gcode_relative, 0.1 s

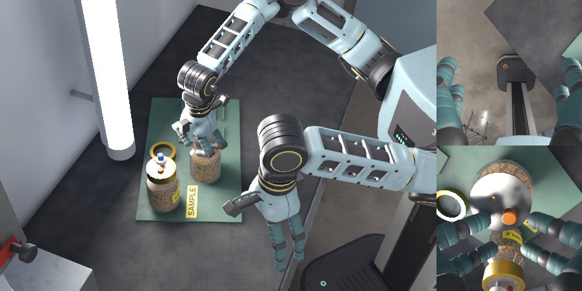R 520 -295 131, -1 -1 -100, -26 97 -1, 33, tips 19 -24 108, 19 25 109, -19 20 109, -19 -20 109. L 569 84 321, 0 0 -100, 0 -100 0, 112, tips 19 66 131, 19 -66 131, -19 -66 131, -19 66 131. Base. Camera 909 509 1122, -32 -59 -74, -89 46 2

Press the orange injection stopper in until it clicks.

T1 G91 G1 X1.7 Y-6.5 Z8.2 A0.0 B0.0 C0.0 S28.3
T1 M100 (thumb) 0.0 2.4 0.1
